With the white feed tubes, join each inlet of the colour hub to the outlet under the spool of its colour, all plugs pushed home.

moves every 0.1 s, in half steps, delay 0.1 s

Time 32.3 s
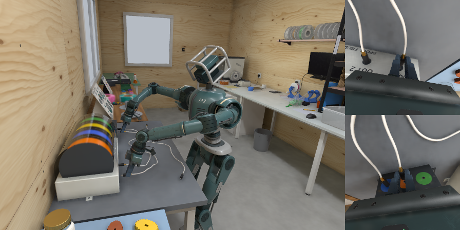C518 R413657614465593491526500404013e463588685 L451655479463592491527502404013e544585479

R490500498 L490500498
R490500498 L492500498
R490500498 L492500496
R490498496500500502500 L490500498
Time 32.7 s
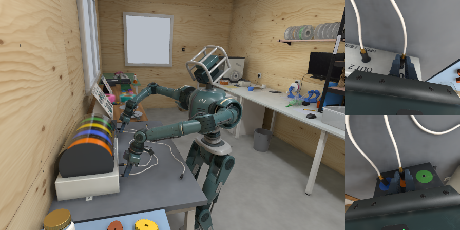C518 R411657614465593491526500404013e463588684 L449655479463592491527502404013e542586480

R486498495500500504500 L488500498498500502500
R480498495 L482500497498500504500
R476498493498500506500 L478500495500500506500
R470498491 L472498493500500506500
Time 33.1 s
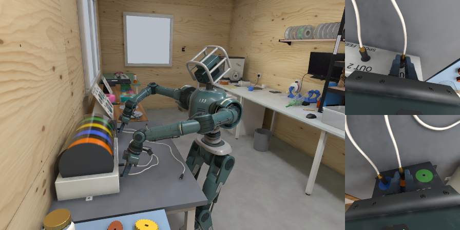C518 R410657613465593491526501404013e462588682 L448655478463592490527501404013e541586481

R462498489498500508500 L464498491
R458498488 L460498490498500508500
R460498488496500508500 L460498490
R458498488496500510500 L462498493
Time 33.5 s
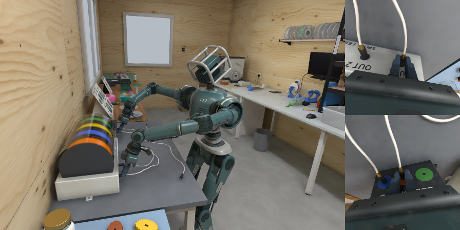C518 R409657613465593492526501404013e461588681 L446655478463592491527501404013e539588483

hold
hold
R474500493496500508500 L476498495500500508500
R488500498498498506500e506494508 L490500498500500504500
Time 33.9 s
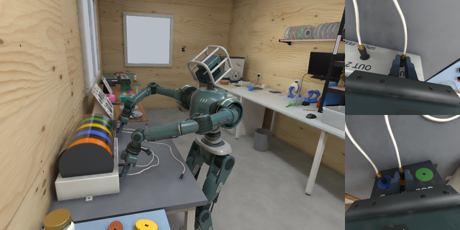C518 R409657613466594492526501404013e461588680 L446655478463593491528501404013e538588483

R498500500498500504500 L498500500500500502500e508486494
R504500500500500502500 L504500500500500500500
R504500502 L504500500
R504500502500500500500
